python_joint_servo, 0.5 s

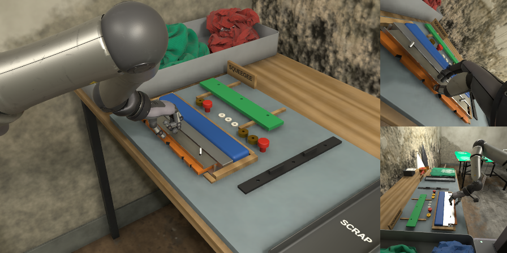R joints 120 37 35 135 -154 -64 123, 448 -88 49, 21 0 -98, 98 -1 21, 14, tips 12 25 105, 19 52 105, 5 53 105, -8 34 55. Torso joints 747. Base. Camera 85 -756 582, 44 69 -57, 83 -55 -3
arm.servo_j([2.099, 0.648, 0.613, 2.356, -2.692, -1.114, 2.148])
arm.gripper.move(0.014)
arm.move_thumb(0.012, 0.025, 0.105)
arm.move_index(0.019, 0.052, 0.105)
arm.move_middle(0.005, 0.053, 0.105)
arm.move_ring(-0.008, 0.034, 0.055)
torso.move(0.747)
base.move(0.000, 0.000, 0.000)

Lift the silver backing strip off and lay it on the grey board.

arm.servo_j([2.082, 0.645, 0.610, 2.347, -2.709, -1.114, 2.156])
arm.gripper.move(0.000)
arm.move_thumb(0.012, 0.034, 0.105)
arm.move_index(0.020, 0.043, 0.105)
arm.move_middle(0.005, 0.043, 0.105)
